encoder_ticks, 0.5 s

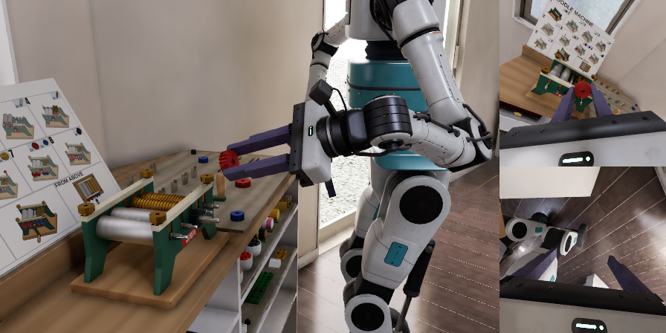R joints 55 57 -124 104 -111 40 -129, 163 -278 616, -30 14 -94, 4 -99 -16, 128. L joints -24 21 65 106 96 -77 -21, 351 525 953, 90 -27 -33, -1 -78 63, 38. Torso joints 387. Base. Camera 215 1255 1175, 14 -94 -30, -99 -14 -2
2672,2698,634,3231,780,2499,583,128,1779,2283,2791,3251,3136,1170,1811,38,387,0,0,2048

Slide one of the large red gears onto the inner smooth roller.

2671,2698,634,3230,780,2498,583,128,1923,2215,2794,2901,3243,1170,1453,0,388,0,0,2048
